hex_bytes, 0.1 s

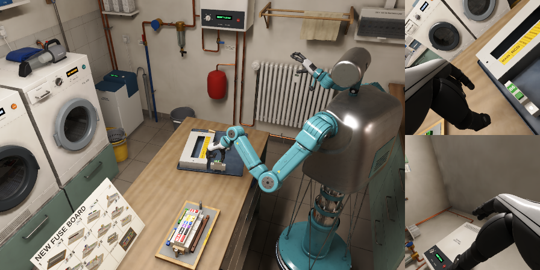R 541 720 1718, -52 22 83, -40 -91 -1, 96, tips 15 -12 123, 21 106 124, 4 106 125. L 37 1032 1215, 0 100 0, 97 0 -23, 36, tips 15 -12 124, 15 -82 125, 6 -43 74. Base. Camera 2014, -2 58 81, 100 3 0

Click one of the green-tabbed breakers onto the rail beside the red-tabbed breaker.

8008008008008008000008008008008008008008008008008CB8118197FE7FB7F2A0C800800800800800800800800800800800800
